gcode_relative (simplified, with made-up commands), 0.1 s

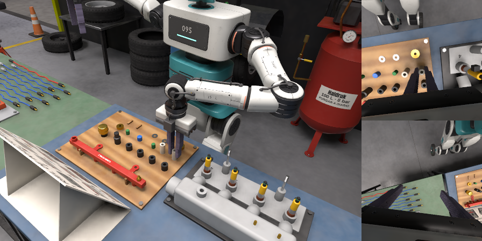R 350 -460 308, 0 0 -100, 26 97 0, 128. L 419 202 34, 0 0 -100, -13 99 0, 19. Base. Camera 897 636 651, -61 -53 -60, -67 74 4

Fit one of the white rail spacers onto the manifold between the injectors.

T2 G91 G1 X0.0 Y0.0 Z11.0 A0.0 B0.0 C0.0 S0.0
